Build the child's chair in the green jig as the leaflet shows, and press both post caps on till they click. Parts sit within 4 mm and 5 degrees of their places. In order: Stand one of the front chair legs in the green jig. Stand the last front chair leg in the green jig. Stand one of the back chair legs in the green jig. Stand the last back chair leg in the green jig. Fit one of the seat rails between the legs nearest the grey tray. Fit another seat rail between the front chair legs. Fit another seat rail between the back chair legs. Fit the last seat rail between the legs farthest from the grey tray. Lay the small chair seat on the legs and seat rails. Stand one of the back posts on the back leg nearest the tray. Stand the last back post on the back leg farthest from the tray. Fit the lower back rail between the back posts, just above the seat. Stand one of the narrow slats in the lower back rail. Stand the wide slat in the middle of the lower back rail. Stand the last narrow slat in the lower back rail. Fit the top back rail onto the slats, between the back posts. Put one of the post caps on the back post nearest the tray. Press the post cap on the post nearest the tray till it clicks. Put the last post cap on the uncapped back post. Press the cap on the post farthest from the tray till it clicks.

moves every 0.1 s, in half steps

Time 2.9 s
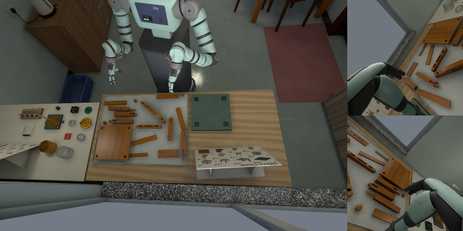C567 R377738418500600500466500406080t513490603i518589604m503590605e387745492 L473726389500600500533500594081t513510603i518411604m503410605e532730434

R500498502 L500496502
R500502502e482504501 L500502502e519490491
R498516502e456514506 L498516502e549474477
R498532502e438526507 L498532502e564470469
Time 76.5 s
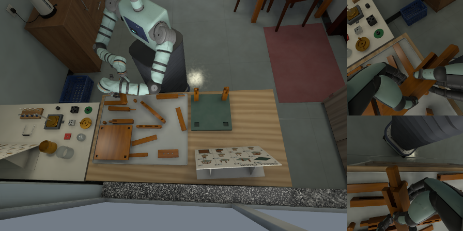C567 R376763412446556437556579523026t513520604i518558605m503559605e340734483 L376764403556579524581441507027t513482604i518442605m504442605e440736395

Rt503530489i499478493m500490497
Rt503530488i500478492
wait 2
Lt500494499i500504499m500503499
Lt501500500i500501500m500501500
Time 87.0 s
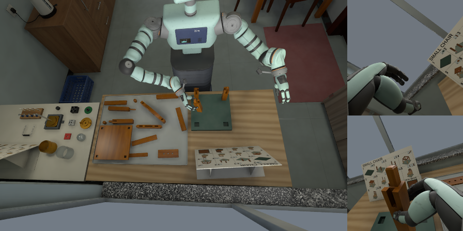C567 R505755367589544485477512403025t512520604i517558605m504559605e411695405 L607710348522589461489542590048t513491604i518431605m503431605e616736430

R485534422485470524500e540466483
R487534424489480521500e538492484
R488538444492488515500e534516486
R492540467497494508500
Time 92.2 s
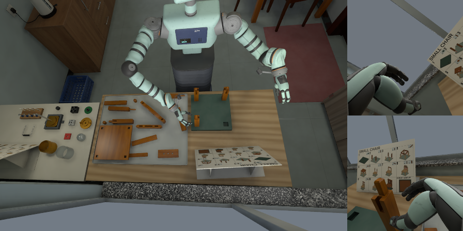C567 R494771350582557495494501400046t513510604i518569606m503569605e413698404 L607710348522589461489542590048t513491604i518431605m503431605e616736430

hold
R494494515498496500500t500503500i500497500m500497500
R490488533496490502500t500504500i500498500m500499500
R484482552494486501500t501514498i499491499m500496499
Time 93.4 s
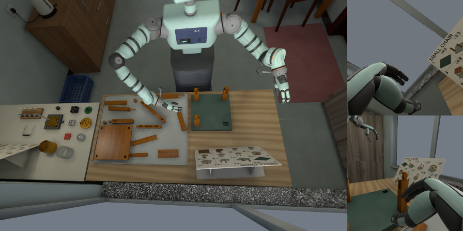C567 R474768372571566523552472420037t512514605i518564605m503565605e396693415 L607710348522589461489542590048t513491604i518431605m503431605e616736430

R453522456481458506500
R460522447485466506500
R470520448489476505500
R481516457492484503500
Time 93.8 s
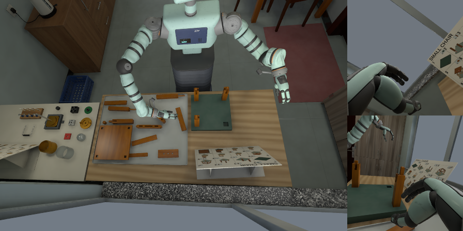C567 R466773361562571532570466437037t512514605i518564605m503565605e406697408 L607710348522589461489542590048t513491604i518431605m503431605e616736430

R487510470494490501500
R494502483
R496500496
hold
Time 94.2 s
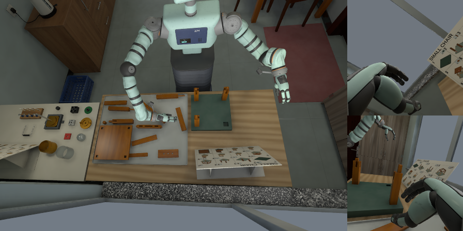C567 R464775357561572533572466440037t512514605i518564605m503565605e410702406 L607710348522589461489542590048t513491604i518431605m503431605e616736430

hold
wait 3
R502496504
hold
hold
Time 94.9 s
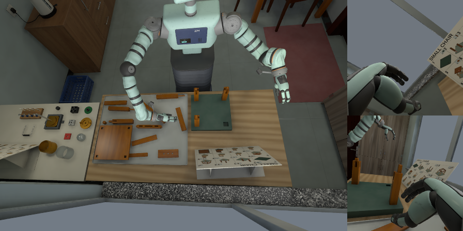C567 R465774357561572532572466440037t512514605i518564605m503565605e409702406 L607710348522589461489542590048t513491604i518431605m503431605e616736430

R500496502
B499497502
B497490506
B493481512
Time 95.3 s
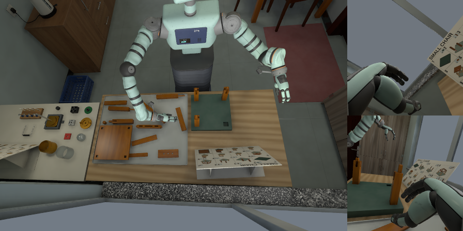C567 R465774358560572533573466441037t512514605i518564605m503565605e408702406 L607711350522589461488542590048t513491604i518431605m503431605e615736432

B490471518
B488461523
B485454527
B483448531
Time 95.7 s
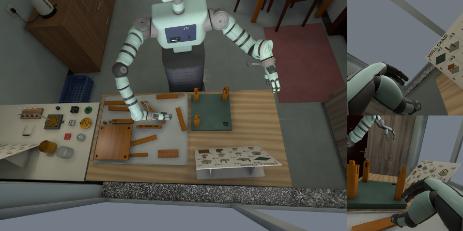C567 R455774362558572538577465447037t512514605i518564605m503565605e397702406 L598710365526589463482542589048t513491604i518431605m503431605e602736445

B482442534
B481439536
B481438537
B481437537
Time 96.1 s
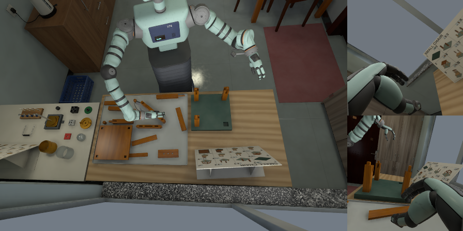C567 R442774366554572544583465456037t512514605i518564605m503565605e380702404 L584710386530589466472542586048t513491604i518431605m503431605e579736465

B481438537
B482442535
B484447532
B486453528
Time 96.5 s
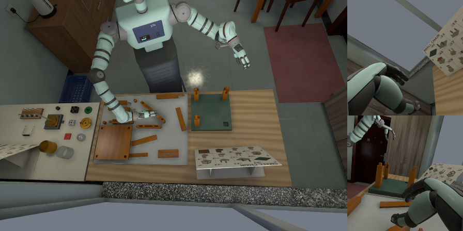C567 R429774369549572549587465465037t512514605i518564605m503565605e364702399 L568710403533589469463542583048t513491604i518431605m503431605e555736482

B487461523
B490470518
B493479512
B496489506
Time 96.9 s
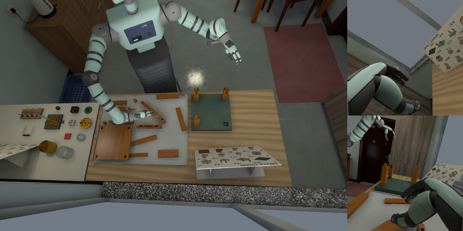C567 R423774370547572552588465469037t512514605i518564605m503565605e356702396 L560710410535589471459542581048t513491604i518431605m503431605e541736490

hold
hold
hold
hold
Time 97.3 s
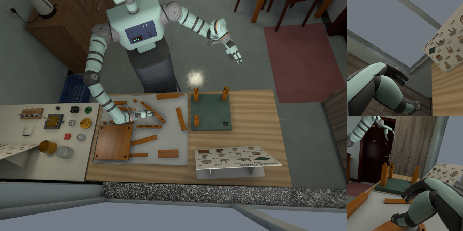C567 R424774370546572552589466469037t512514605i518564605m503565605e355702396 L561711410534589471459542581048t513491604i518431605m503431605e540736491

hold
hold
hold
hold
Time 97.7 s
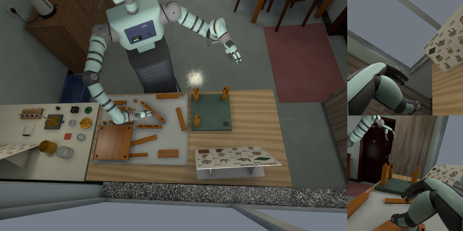C567 R423774370546572552589465469037t512514605i518564605m503565605e355702396 L560710411535589471459542581048t513491604i518431605m503431605e540736491

hold
R500484496502504492500
R503468486506510485500
R506450476511516474500
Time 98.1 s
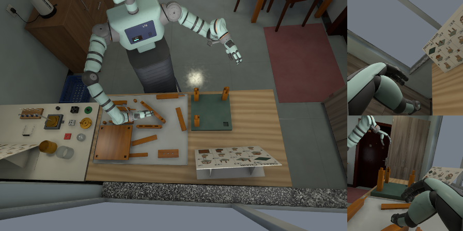C567 R425770367554566551584460463037t512514605i518564605m503565605e353702397 L561710410534589471459542581048t513491604i518431605m503431605e540736491

R505434469514520464500
R508424462515524458500
R508418457517526453500
R507416456518528451500
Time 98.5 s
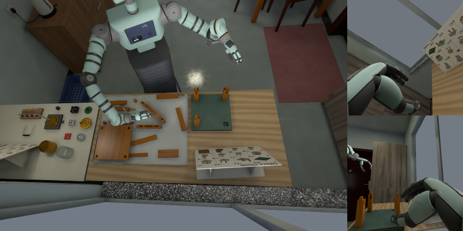C567 R428752358580539545559442444037t512514605i518564605m503565605e348706398 L561710410535589471459542581048t513491604i518431605m503431605e540736491

R500418455518530451500
R492422453517532450500
R483426453517532450500
R472432450516532452500
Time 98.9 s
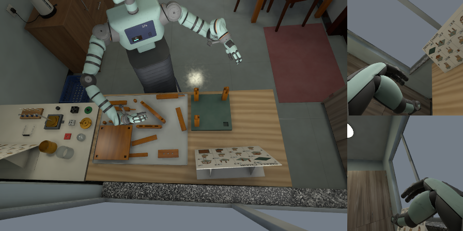C567 R426735346596502527522435427037t512514605i518564605m503565606e344711400 L561710410535589471459542581048t513491604i518431605m503431605e540736491

R461438449515534454500
R453442447515536454500
R446446448515536454500
R441452449515536454500e501524507
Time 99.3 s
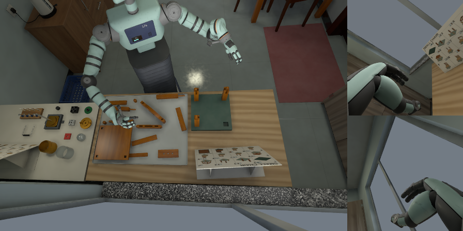C567 R415722333594467500480444420037t512514605i518564605m503565606e341717402 L561710410535589471459542581048t513491604i518431605m503431605e540736491

R436458449515538454500
R433466452516538456500
R428476456517538457500
R423486463519540458500
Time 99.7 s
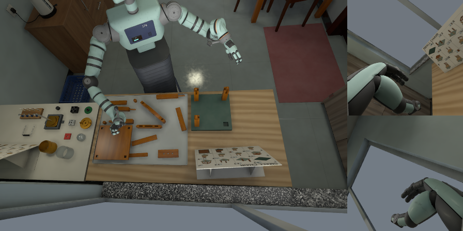C567 R399715322575441470443466425037t512514605i518564605m503565606e341722404 L561710410534589471459542581048t513491604i518431605m503431605e540736491

R418496467518542460500
R416504471520542461500
R416510475520542461500
R416516479521542464500
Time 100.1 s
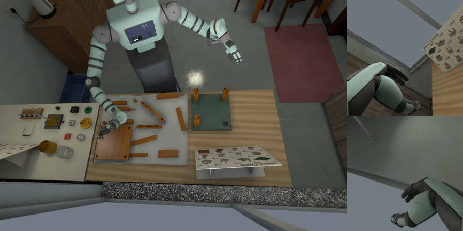C567 R382715315547431445419492442037t512514605i518564605m503565606e341728407 L561710410535589471459542581048t513491604i518431605m503431605e540736491

R416522484524540463500
R420528490525540464500
R423536497527540464500
R428542504527540464500e518520505
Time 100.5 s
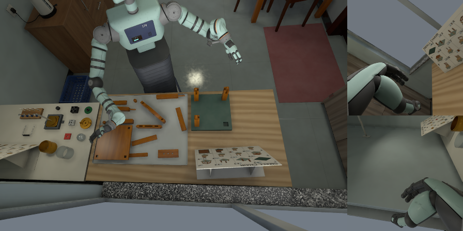C567 R361724311504438422408527473037t512514605i518564605m503565606e342734409 L561710410535589471459542581048t513491604i518431605m503431605e540736491

R435550512529540465500e521520504
R442554517533538467500
R444558521533536465500
R451560526535536466500
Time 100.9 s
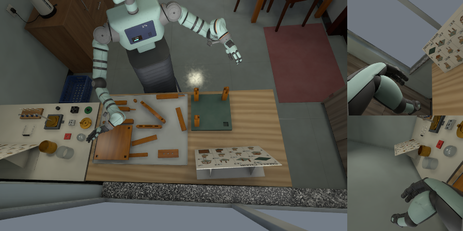C567 R347737315468462413415552508037t512514605i518564605m503565606e346739411 L561710410535589471459542581048t513491604i518431605m503431605e541736491

R455560531535534466500
R464562535536532465500
R473562540538530465500
R484560544541528465500
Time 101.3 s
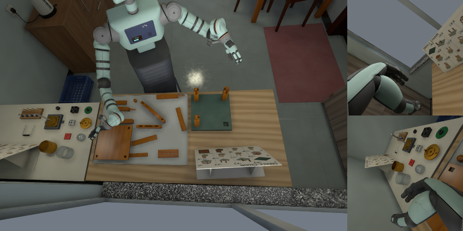C567 R339752323443498418436564543037t512514605i518564605m503565606e351743413 L561710410535589471459542581048t513491604i518431605m503431605e541736491

R491556547541524465500
R501554550542522463500
R507552553542522463500
R513550554542520463500
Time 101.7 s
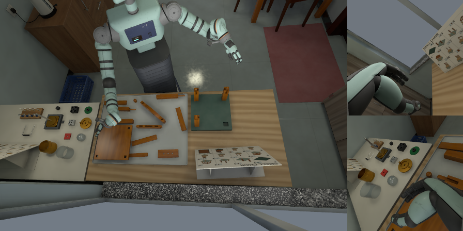C567 R339766334436538434463560571037t512514605i518564605m503565606e359746414 L561710410535589471459542581048t513491604i518431605m503431605e541736491

R520546553541516460500
R526538554541514460500
R531532554541512460500
R537522550540510457500
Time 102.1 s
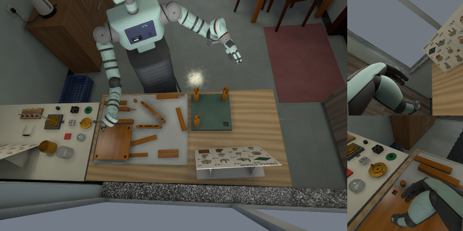C567 R346776346448573457487543589037t512514605i518564605m503565606e370746415 L561710410535589471459542581048t513491604i518431605m503431605e541736491

R542514549539508455500
R547508549537506454500
R550506548534506455500
R551506549535504457500
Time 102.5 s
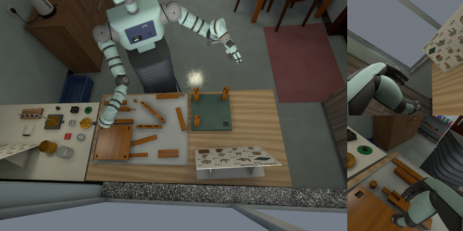C567 R357779357476595481503520598037t512514605i518564605m503565606e386738412 L561710410535589471459542581048t513491604i518431605m503431605e541736491

R549506545534502459500
R542514537527502464500
R530522529520502474500
R514526516512500486500
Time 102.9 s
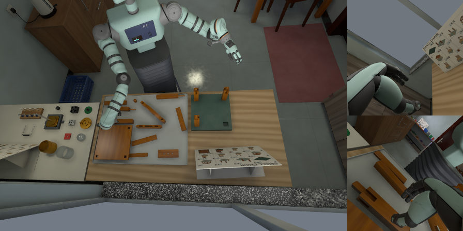C567 R365782364498600498506502600037t512514605i518564605m503565606e391728408 L561710410535589471459542581048t513491604i518431605m503431605e541736491

R504524506e485500494
R499514502
hold
R498498504
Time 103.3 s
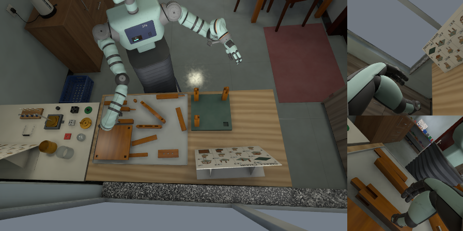C567 R366786365500600500506500600037t512514605i518564605m503565606e390729408 L561710410535589471459542581048t513491604i518431605m503431605e540736491

hold
R499500502
R499510502
R497520501
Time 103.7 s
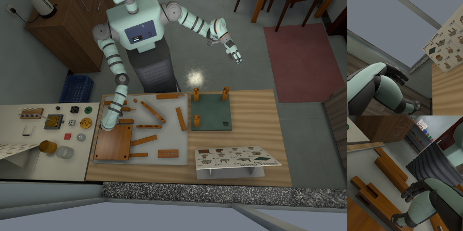C567 R366788365500600500506500600037t512514605i518564605m503565606e389729408 L561710411534589471459542581048t513491604i518431605m503431605e540736491

R497528501500498500500
R496534503
R496532503
R499526502
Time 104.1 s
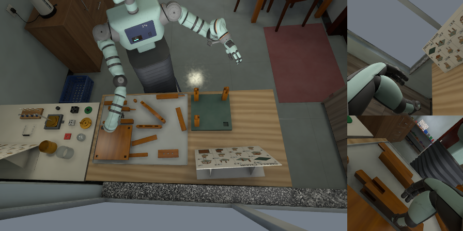C567 R366796365500600501505499600037t512514605i518564605m503565606e384733408 L561710410534589471459542581048t513491604i518431605m503431605e540736491

R499518502
R499512502
hold
hold
hold
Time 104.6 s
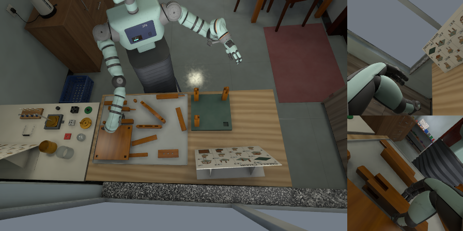C567 R366798365500600500505500600037t513515605i518564605m503565606e382734408 L561710411535589471459542581048t513491604i518431605m503431605e540736491

R496498503t500505500i500495500m500495500
hold
Rt500505500i500495500m500494500
R499496502t501500500i500495500m500494500
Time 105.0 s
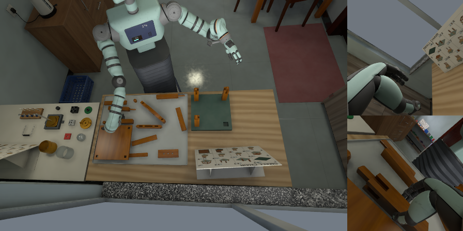C567 R366799365500600500505500600029t512518605i518560605m503560606e382734408 L561710410535589471459542581048t513491604i518431605m503431605e540736491

Rt500502499i500498499m500499499
Rt501508498i500496499m500498499
Rt501514497i500495499
Rt501514497i500494499m500497499
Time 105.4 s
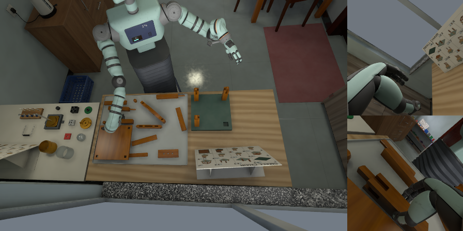C567 R366799365500600500505500600028t513519604i518560605m503560605e382734408 L561710410535589471459542581048t513491604i518431605m503431605e540736491

Ri500493499m500496499
Ri499492498m500495498
hold
hold
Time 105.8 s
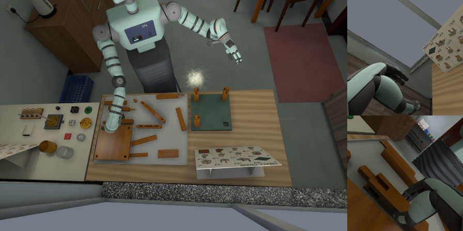C567 R366798365500600500505500600027t513520604i517560605m503560605e382734408 L561710410535589471459542581048t513491604i518431605m503431605e540736491

R498480504e513486496 L484490501496502503500t500505500i500495500m500495500
R499458502e529480497 L466484496492504507500
R496438498497494505500e538480501 L447478493487506512500
R490426493493488514500e542482506 L429474490484508514500
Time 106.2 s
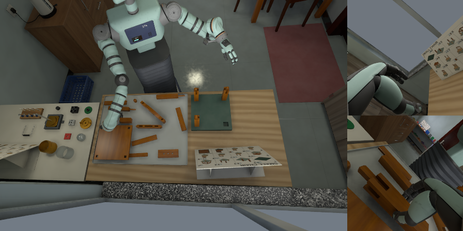C567 R365789364497600498502502600027t513520604i517560605m503560605e388731408 L552707409528589463459546579056t513495604i518426605m503426605e540736488

R482438482484480528500e535500516 L412470487479512519500
R478456473476472537500e518530527 L403470484477514522500
R478466468475468541500t499512497m501496499e499552533 L398476484477512522500
R482470469473468540500e483560534 L396480483477512524500
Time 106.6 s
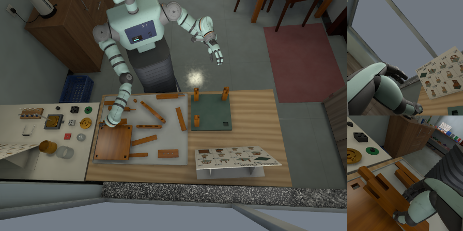C567 R360779357473593477479517596027t512520604i517559605m503560605e393736414 L530702404510584447458552574057t513495604i518426605m503426605e535739481

R488470467472468537500e470558532 L395484482475514523500
R494466463470466536500e462552526 L396486483475514523500
R499464463469466538500 L396490483475514523500
R505460464468466535500 L396492483476514521500
